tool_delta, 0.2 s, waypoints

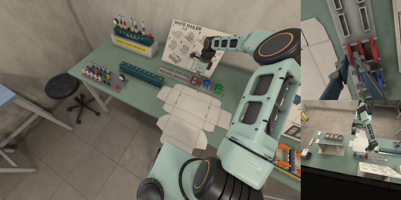R 318 648 554, 0 100 -1, 49 1 87, 15. Base. Camera 702, 0 86 51, 100 0 0

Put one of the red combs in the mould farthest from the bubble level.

R500500500500500500485
